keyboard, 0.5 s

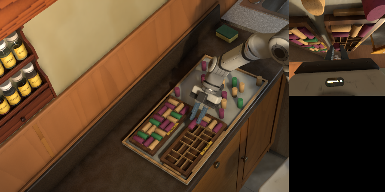R 33 1196 923, -47 72 -50, 77 6 -64, 21. Base. Camera 2174, -11 74 66, 99 14 0

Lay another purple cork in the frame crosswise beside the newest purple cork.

> f20 s2 e1 x6
